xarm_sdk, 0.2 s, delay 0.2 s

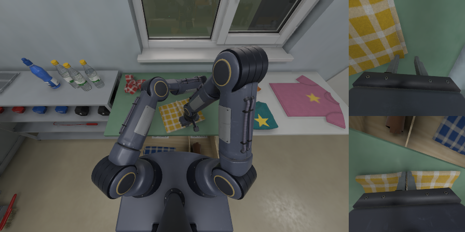R 371 -85 779, 5 2 -100, -40 92 0, 3. L 609 -158 793, 37 0 -93, 93 0 37, 40. Base. Head 0 60. Camera 40 -1 1481, 50 0 -87, 0 -100 0
right.set_servo_cartesian([370.6, -85.2, 778.9, -179.8, 3.0, -156.6])
right.set_gripper_position(26)
left.set_servo_cartesian([609.2, -158.2, 792.5, 158.0, -0.3, 89.9])
left.set_gripper_position(306)
base.move(0.0, 0.0, 0.0)
head.move(0.0, 60.2)

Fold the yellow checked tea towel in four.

right.set_gripper_position(15)
left.set_servo_cartesian([614.2, -150.7, 790.7, 158.0, -0.3, 89.9])
base.move(-0.2, 0.0, 0.0)
